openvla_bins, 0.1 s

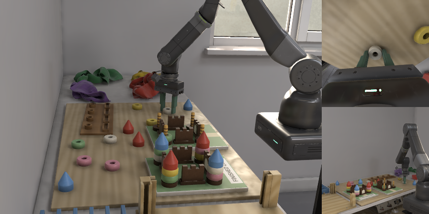R 29 9 1574, -4 95 31, -82 -21 53, 41. Base. Camera 1339, 4 -95 -31

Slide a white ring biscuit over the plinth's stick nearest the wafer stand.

128 125 126 128 128 128 89 128 128 128
